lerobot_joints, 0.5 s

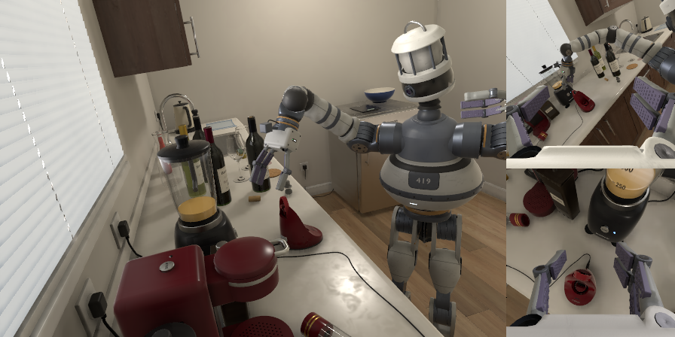R joints 151 38 48 79 -76 -69 -135, 538 -315 1117, 57 -15 -81, -25 -97 0, 77. L joints 145 76 79 121 -6 -43 107, 266 98 1249, 11 -99 -7, -90 -7 -43, 120. Torso joints 442. Camera 1193 120 1451, -76 -55 -35, -54 83 -15
{"right_j1.pos": 151.1, "right_j2.pos": 38.0, "right_j3.pos": 47.8, "right_j4.pos": 79.0, "right_j5.pos": -75.6, "right_j6.pos": -68.7, "right_j7.pos": -134.8, "right_grip.pos": 64, "left_j1.pos": 145.2, "left_j2.pos": 76.2, "left_j3.pos": 79.2, "left_j4.pos": 121.4, "left_j5.pos": -6.3, "left_j6.pos": -42.8, "left_j7.pos": 106.6, "left_grip.pos": 100, "t1.pos": 442.5}

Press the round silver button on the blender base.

{"right_j1.pos": 153.1, "right_j2.pos": 36.9, "right_j3.pos": 48.5, "right_j4.pos": 78.2, "right_j5.pos": -73.7, "right_j6.pos": -71.3, "right_j7.pos": -135.4, "right_grip.pos": 83, "left_j1.pos": 145.3, "left_j2.pos": 76.2, "left_j3.pos": 79.2, "left_j4.pos": 121.4, "left_j5.pos": -6.4, "left_j6.pos": -42.8, "left_j7.pos": 106.8, "left_grip.pos": 100, "t1.pos": 442.4}
